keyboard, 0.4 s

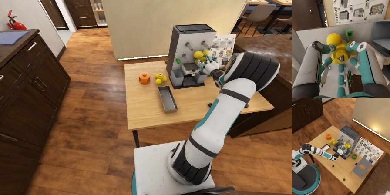R 448 488 756, -16 1 99, -85 50 -14, 54, tips 0 -35 146, 33 -11 146, 21 29 147, -20 29 146, -34 -11 146. Base. Head -9 52. Camera 724, 0 78 62, 100 0 0

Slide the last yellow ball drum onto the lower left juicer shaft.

> d1 f1 s43 k1 q3 l3 x1
